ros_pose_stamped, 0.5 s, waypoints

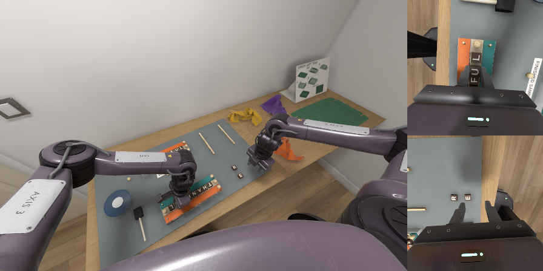R 380 -340 947, 0 0 -100, -94 -33 0, 47. L 334 53 881, -7 25 -97, 96 27 0, 25. Base. Head -14 50. Camera 130 -22 1576, 62 -16 -77, -25 -97 0
right_pose: {position: {x: 0.3802, y: -0.3398, z: 0.9470}, orientation: {x: 0.815, y: -0.580, z: 0.000, w: 0.002}}
right_gripper: {position: 0.0465}
left_pose: {position: {x: 0.3338, y: 0.0533, z: 0.8811}, orientation: {x: -0.598, y: -0.790, z: -0.079, w: 0.106}}
left_gripper: {position: 0.0251}
base: {forward: 0.0000, left: 0.0000, turn_left: 0.000}
head: {pan: -0.250, tilt: 0.873}

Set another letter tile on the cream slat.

right_pose: {position: {x: 0.3803, y: -0.3397, z: 0.9470}, orientation: {x: 0.815, y: -0.579, z: 0.001, w: 0.003}}
left_pose: {position: {x: 0.3335, y: 0.0550, z: 0.8797}, orientation: {x: -0.598, y: -0.790, z: -0.079, w: 0.106}}
left_gripper: {position: 0.0000}
